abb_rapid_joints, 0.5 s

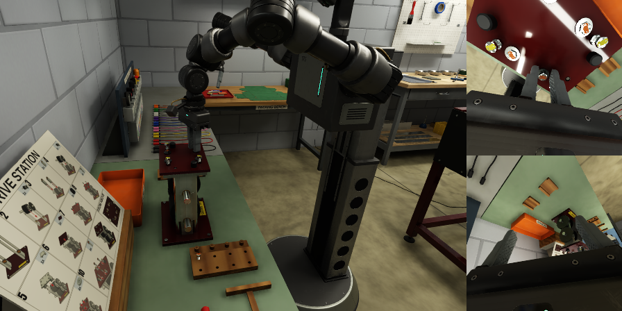R joints 119 70 -99 125 -70 19 95, 455 -334 1122, 25 40 -88, -85 53 0, 100. L joints 117 9 -128 90 -56 27 14, 570 125 1025, 0 0 -100, 41 -91 0, 20. Torso joints 764. Camera 667 951 1394, -24 -87 -43, -97 24 4
T_ROB_R: MoveAbsJ [119.2,70.2,-98.9,125.2,-70.2,18.7,94.7], vmax, fine, tool0;
T_ROB_R: g_MoveTo 99.6;
T_ROB_L: MoveAbsJ [117.1,8.8,-128.5,89.7,-56.1,26.8,14.2], vmax, fine, tool0;
T_ROB_L: g_MoveTo 20.0;
Set_torso [764.1];

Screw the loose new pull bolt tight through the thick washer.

T_ROB_R: MoveAbsJ [119.2,70.2,-98.9,125.2,-70.2,18.7,94.6], vmax, fine, tool0;
T_ROB_L: MoveAbsJ [112.8,11.9,-119.3,89.3,-66.1,22.4,59.8], vmax, fine, tool0;
T_ROB_L: g_MoveTo 19.9;
